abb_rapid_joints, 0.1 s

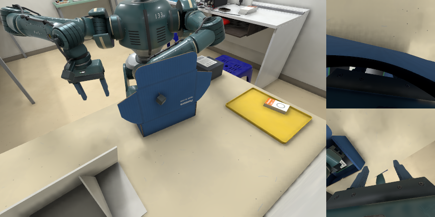R joints 124 51 -115 106 111 -87 50, 435 -238 157, 0 2 -100, 0 -100 -2, 70. L joints 97 1 -107 79 85 -76 95, 501 -44 17, 24 7 -97, 28 -96 0, 55. Torso joints 247. Base. Camera 960 -62 518, -73 9 -68, 18 98 -7
T_ROB_R: MoveAbsJ [123.9,51.1,-114.5,105.7,111.4,-86.7,49.8], vmax, fine, tool0;
T_ROB_R: g_MoveTo 70.4;
T_ROB_L: MoveAbsJ [97.0,1.4,-107.2,79.3,85.2,-75.7,95.5], vmax, fine, tool0;
T_ROB_L: g_MoveTo 55.5;
Set_torso [246.7];
Set_base [0.0,0.0,0.0];

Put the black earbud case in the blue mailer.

T_ROB_R: MoveAbsJ [123.8,51.0,-114.5,105.6,111.4,-86.7,49.7], vmax, fine, tool0;
T_ROB_L: MoveAbsJ [96.6,1.3,-107.5,79.2,84.9,-75.4,95.6], vmax, fine, tool0;
T_ROB_L: g_MoveTo 70.7;
